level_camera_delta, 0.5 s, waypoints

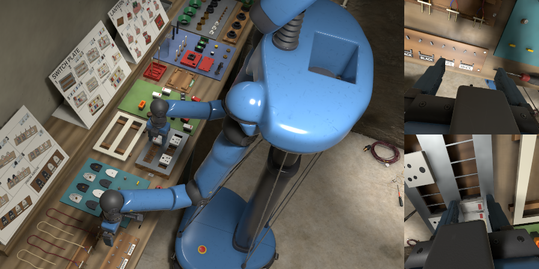R -35 1448 1069, 0 100 0, -94 0 35, 53. L -158 1380 599, 0 100 0, 28 0 96, 94. Base. Camera 1508, 9 79 61, 99 -11 0

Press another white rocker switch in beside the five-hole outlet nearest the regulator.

R505476570499499499500 L500500500 B500500500
